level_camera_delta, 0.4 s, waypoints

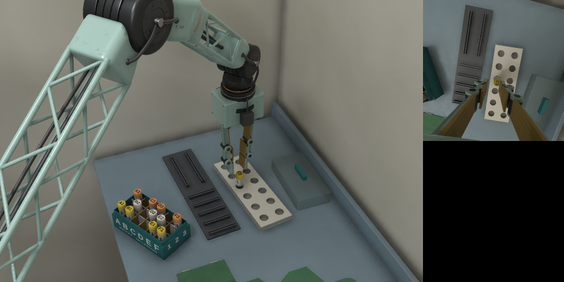R 40 1048 1192, -2 100 -2, 89 2 45, 32. Base. Camera 1165, -2 63 78, 100 3 0

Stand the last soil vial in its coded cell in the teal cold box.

R510514505502501498500 B500500500
